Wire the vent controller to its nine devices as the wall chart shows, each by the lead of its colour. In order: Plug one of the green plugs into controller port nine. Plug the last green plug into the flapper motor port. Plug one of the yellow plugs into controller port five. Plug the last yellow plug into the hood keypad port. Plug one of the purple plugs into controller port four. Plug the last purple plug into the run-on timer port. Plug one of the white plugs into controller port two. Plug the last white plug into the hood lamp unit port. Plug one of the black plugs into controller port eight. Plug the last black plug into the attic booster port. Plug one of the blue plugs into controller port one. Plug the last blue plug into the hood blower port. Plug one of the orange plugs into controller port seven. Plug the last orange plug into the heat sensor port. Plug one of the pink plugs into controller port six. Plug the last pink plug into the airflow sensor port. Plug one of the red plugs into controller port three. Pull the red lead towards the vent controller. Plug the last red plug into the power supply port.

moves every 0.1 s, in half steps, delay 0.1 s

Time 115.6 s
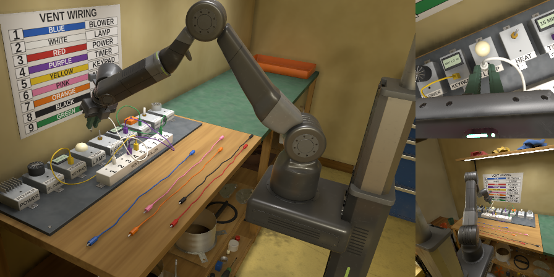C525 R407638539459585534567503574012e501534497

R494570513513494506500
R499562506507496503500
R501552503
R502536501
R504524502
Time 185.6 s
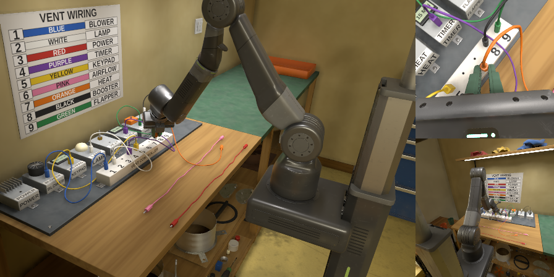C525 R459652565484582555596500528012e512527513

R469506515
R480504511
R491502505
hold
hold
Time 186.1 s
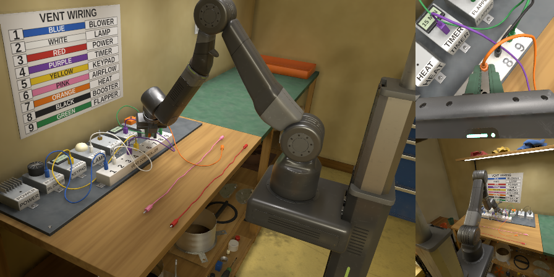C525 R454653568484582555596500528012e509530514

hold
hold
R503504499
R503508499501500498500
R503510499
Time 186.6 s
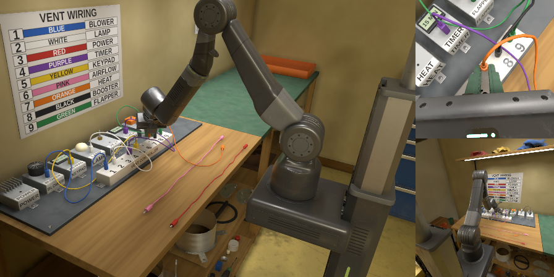C525 R454654568484582555596500528012e509530514

R501510498
R503512499
R503514499
R502518501
R502520501
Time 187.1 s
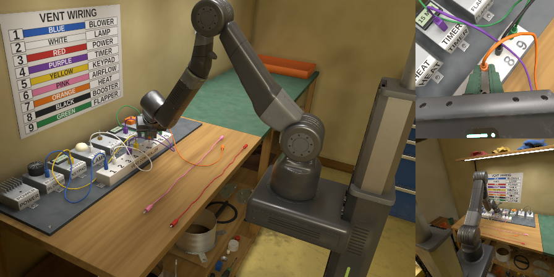C525 R454657568484582556596500528012e507533515

R502520501
R502524501
R502522501
hold
R503510499
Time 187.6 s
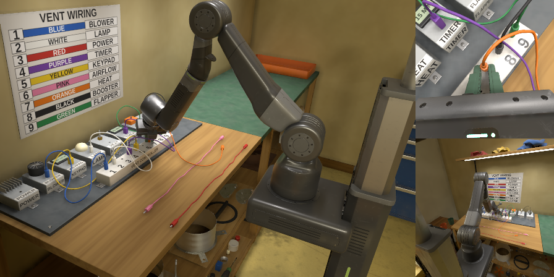C525 R454659568484581556596500528012e506534516

R502504501
R502500501
R502496501
hold
hold
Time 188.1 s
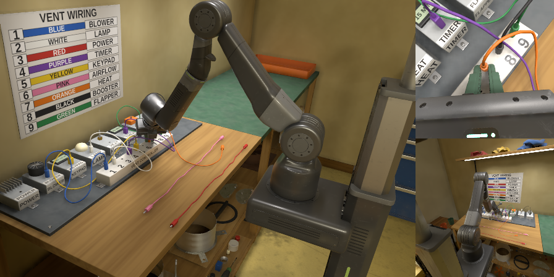C525 R454659568484582555596499528012e506533515

R503498499
R503500499502500501511
R503502499
hold
hold
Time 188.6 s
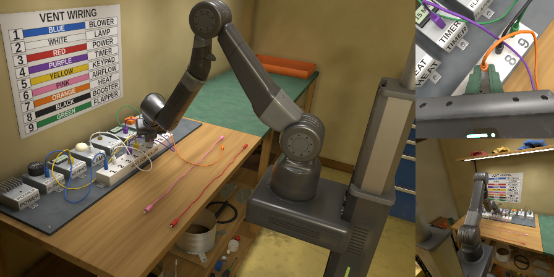C525 R454659568484581556596500528012e506533516

hold
hold
hold
hold
R503488493
R505476485
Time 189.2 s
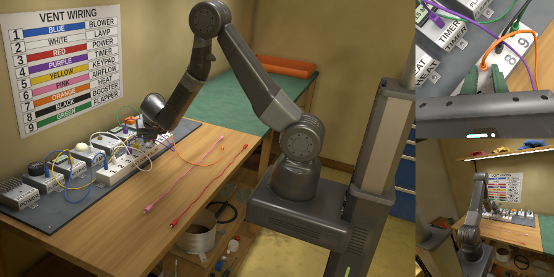C525 R454658568484582556596499528023e506533515

R511456470
R513438460
R516426454499498497500
R517420455499496493500
R520420463499490487500
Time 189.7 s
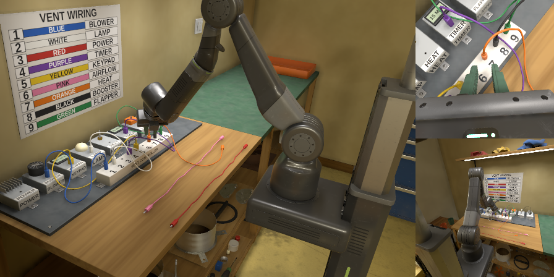C525 R457642558485582555595498530023e517521504

R525424474499482482500
R529438484497478477500
R535454494496478474500
R538474503497476472500
R544488510499474471500
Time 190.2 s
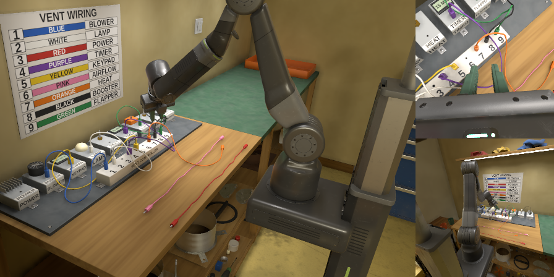C525 R465628554492586551586480548023e529513499

R546498516499474471500
R547502516498474471500
R545506517498474471500
R546508516498474471500
R546510516498474471500
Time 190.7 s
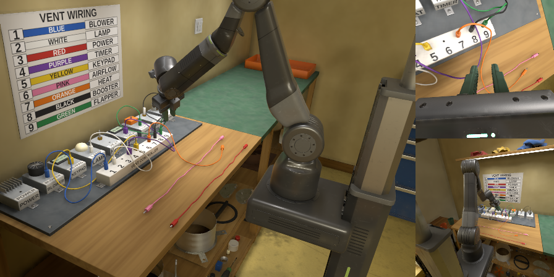C525 R477629558503588548563461567023e532512501

R546512516497474472500
R543516517499474473500
R543516517499474471500
R544518515498474471500
R542518514498474471500
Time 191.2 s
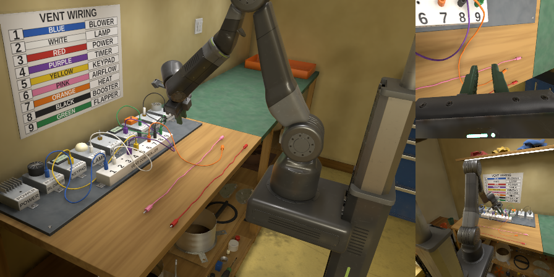C525 R488633562514587548533450580023e531513504

R543518517499474471500
R543518517499474473500
R543516517497474472500
R543516517498474471500
R543516517499474471500
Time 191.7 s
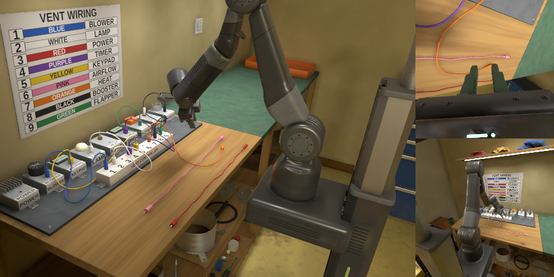C525 R499638567525583551499448585023e528515508

R541518516499474473500
R541516516497474472500
R543516517498474471500
R541516516499474471500
R539518515499474473500
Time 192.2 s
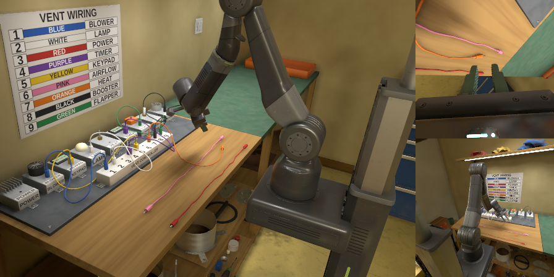C525 R510643571533576556465455582023e525518513

R535520515497474472500
R533522514498474471500
R529524513499474471500
R526526509499474473500
R522528510497474472500
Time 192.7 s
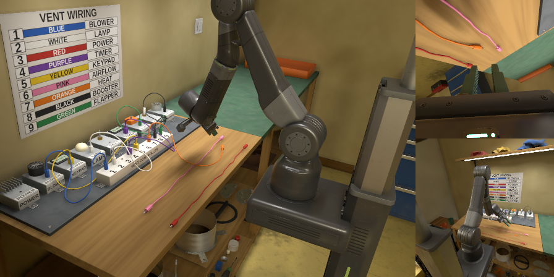C525 R518649575537568563436470571023e520524520

R518528508497474472500
R516530507499474473500
R516532507499474473500
R515530506499474473500
R513526506498476475500
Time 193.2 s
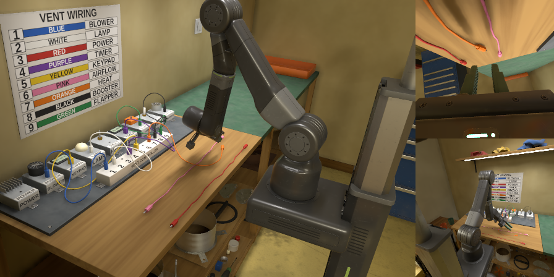C525 R522658577538560570416491553023e512533528

R511520505497482481500
R507512503499488488500
R504506500
hold
hold
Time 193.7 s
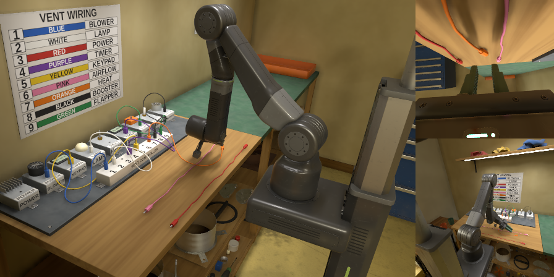C525 R523661578537558573411500545023e510537531

hold
hold
hold
R501498498
R501498498501500498500
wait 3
R506502507500492500500
R510508513500484500500
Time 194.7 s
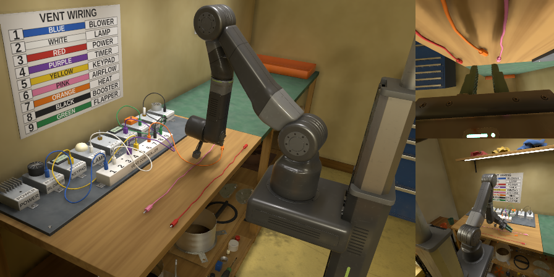C525 R523661578537557573410500545023e510538532

R516514522499474502500
R518518530501464503500
R519522530500462500500
R517524527500464500500
R513524521499472502500
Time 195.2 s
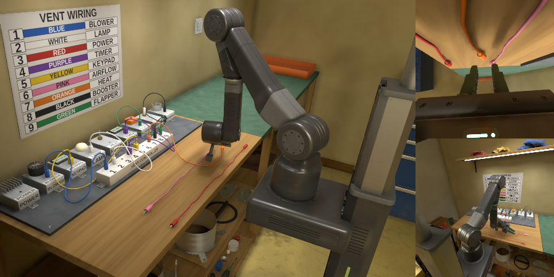C525 R527666586513557581401501516023e522543552

R510524513499484502500
R505522509499492502500
R502516505
hold
hold
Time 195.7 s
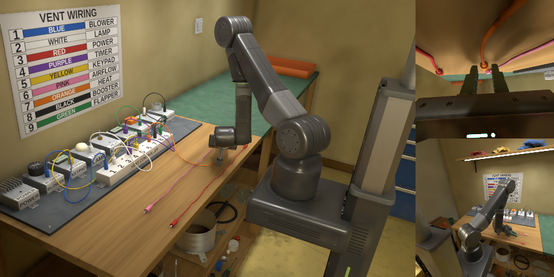C525 R529671588506558581400499508023e526549561

hold
R501500498500500500477
hold
hold
hold
hold
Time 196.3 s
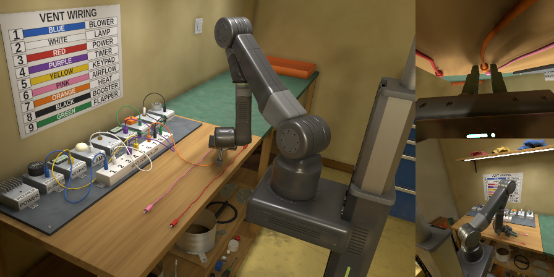C525 R529672588506558581400499508012e526549561

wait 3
R501488498
R499476497
R492456494498504504500
R482440492495508507500
R470428489490512513500
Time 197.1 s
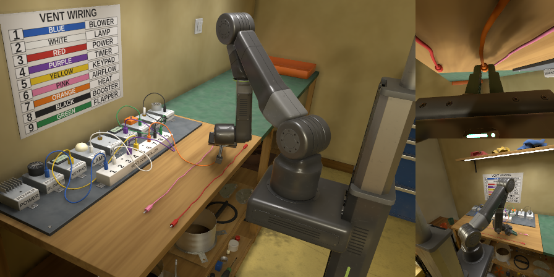C525 R527665588507559581400498510012e528538553

R460424487486516518500
R455424487483518519500
R454424486480520520500
R452426485479522523500
R452430485481522524500
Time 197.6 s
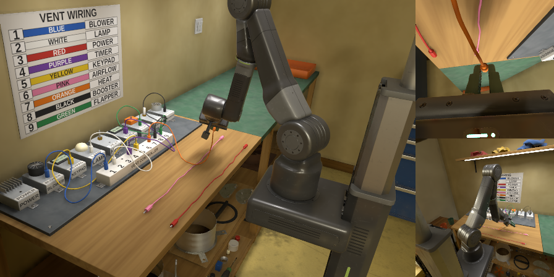C525 R516645585508571570405484527012e537516526

R452432485481524524500
R450434485479524523500
R446438483478524525500
R444446484478524525500
R438454482479524523500
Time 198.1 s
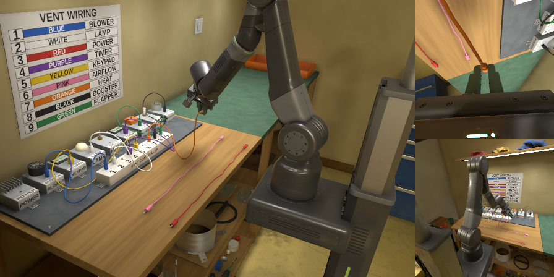C525 R502628582502584554418470550012e544508510

R432462481479522523500
R426472479478522525500
R422480479478522525500
R417486479479522523500
R413490479479522523500
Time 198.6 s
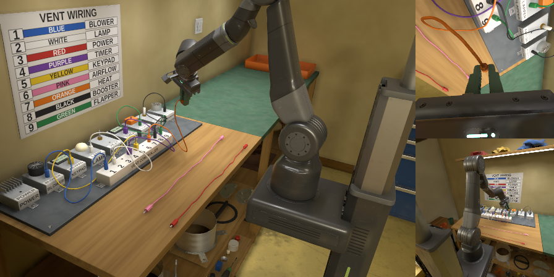C525 R482620577492592538438466571012e541509508

R411490479478524525500
R411490479478524525500
R413490479478522525500
R413490479478522525500
R412490481480522526500
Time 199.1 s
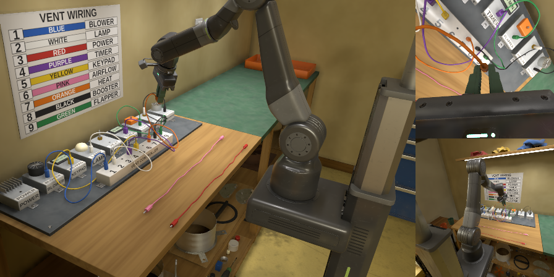C525 R458618572477595522463470588012e532513511

R415496480481522524500
R420504483481520524500
R425516482481520524500
R432528486481518522500
R437540485482518521500
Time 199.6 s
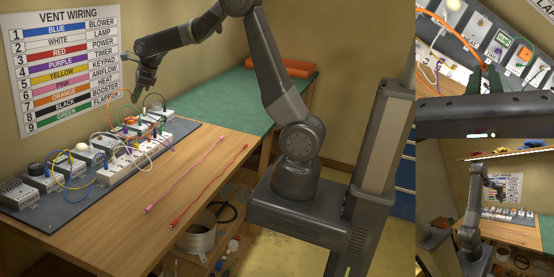C525 R436620567460591512487482597012e523520513

R444552489485518520500
R448564488485516520500
R454570491486516518500
R460574491486514516500
R470570493490510513500
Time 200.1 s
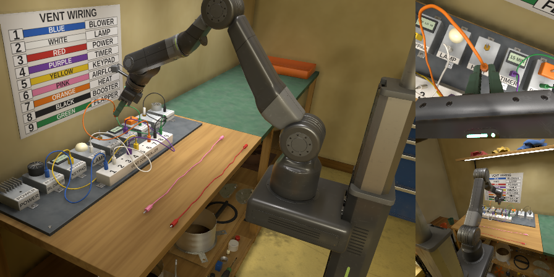C525 R421636565447584507504495600012e511530518

R478562495493508510500
R488554497
R496550498498502504500
R501536498
R503524499
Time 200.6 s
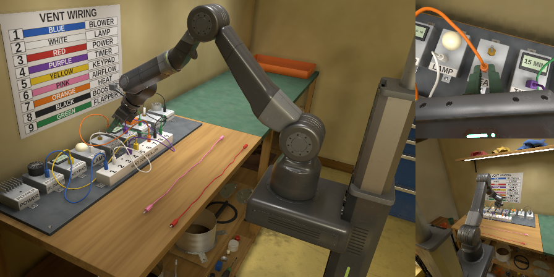C525 R416652564441581506509500600012e504538521

R503510499
hold
hold
R504502500499500497500
R504508500500500496500
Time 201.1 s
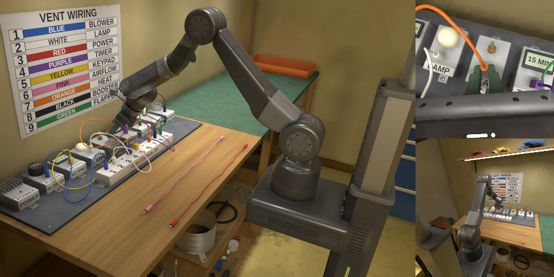C525 R416654564442581505509500600012e503539521

R502510501
R501508498
R503510499
R503514499
R504518500
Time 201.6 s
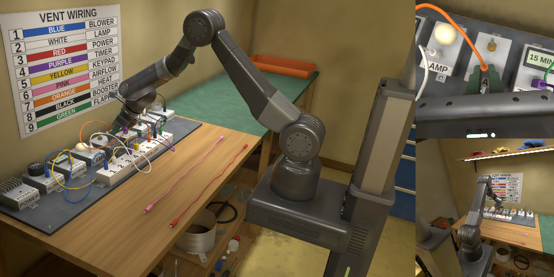C525 R416657564443582505509500600012e502541522

R504520500
R504522500
R504526500
hold
hold
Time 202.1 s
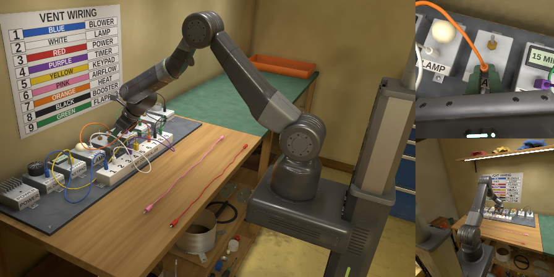C525 R416659564442581506509500600012e501542523

R504510500
R503504499
R503500499
R503496499
hold
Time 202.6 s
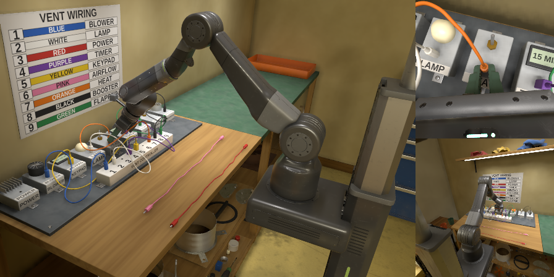C525 R416659564443582505509500600012e501542522

R504494500
hold
hold
R504498500
R504500500500500500511
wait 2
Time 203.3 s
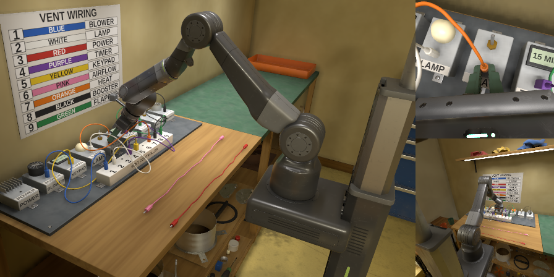C525 R416659564443582505509500600012e501542522

hold
hold
hold
hold
hold
R507490499
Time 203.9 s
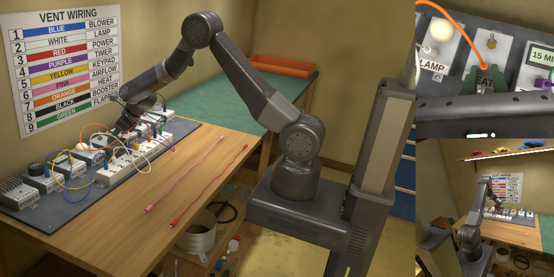C525 R417660564443582505509500600023e501542523

R516476498
R531456498
R543440497
R548426495498502499500
R546420494495504496500
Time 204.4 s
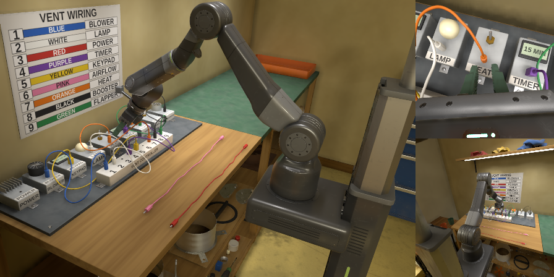C525 R425647563443582505510500600023e510532520

R543418491488510493500
R539420486482516490500
R538430477480518487500
R536446468478520486500
R534466458476522485500
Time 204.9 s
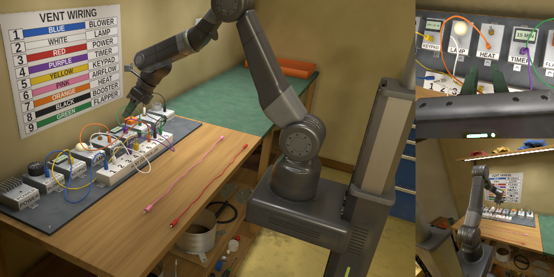C525 R435628559451587500524514596023e523520514

R533482449476524485500
R533494445474524484500
R535500441474524484500
R535500441474524484500
R535500439474522484500
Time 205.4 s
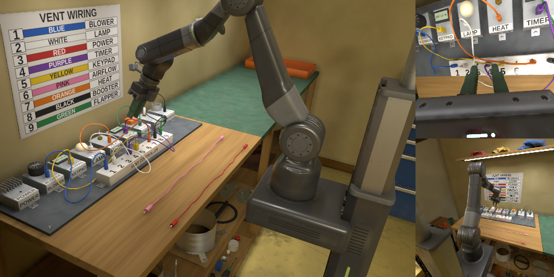C525 R444627544462592488548530583023e527516509

R533500440474522484500
R533502440474524484500
R532506442474524484500
R531510444474524484500
R531514444474524484500
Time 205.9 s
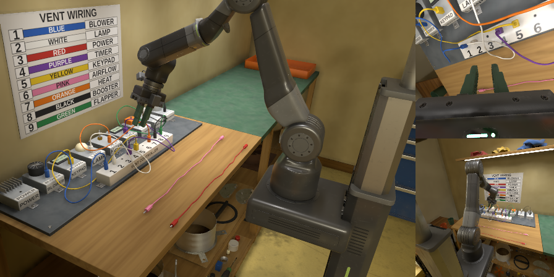C525 R452628528471592474569539561023e530514506

R531516444474524484500
R530522446474522484500
R530524447474522484500
R530528447474524484500
R528526447474524484500
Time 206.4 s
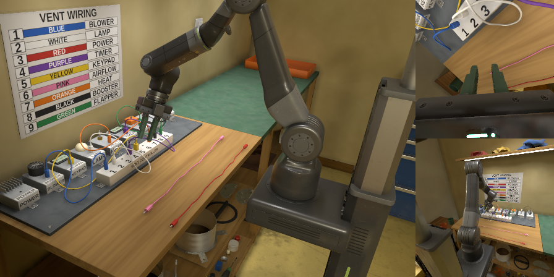C525 R460635512477587457587539532023e528514505

R528526447474524484500
R530526447474524484500
R530528447474524484500
R526528450474524484500
R524528454474524484500
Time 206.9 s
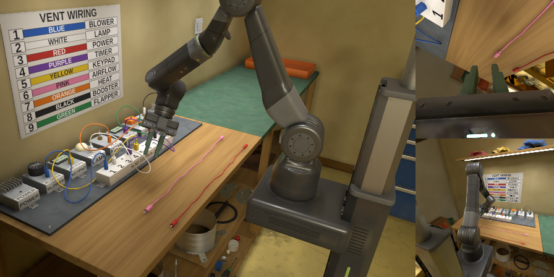C525 R466642500477579443595531505023e524517506

R523530458473524486500
R519534462473524486500
R516538468474524484500
R514540473474522484500
R512540477476522485500
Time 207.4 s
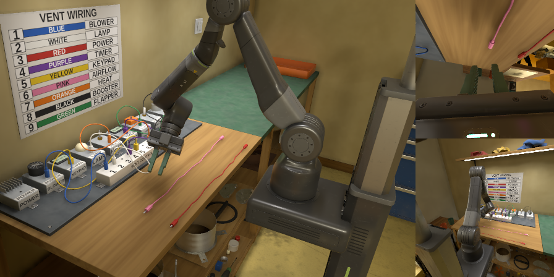C525 R470652490474567431596515478023e515524511

R509540480476522485500
R507538484477522488500
R507528490482516490500
R505516493490510493500
R504506495
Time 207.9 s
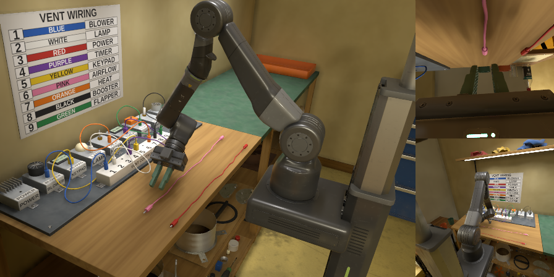C525 R471660487468558425592500461023e507534518

R503502497498502499500
hold
hold
R496506489
R491514476
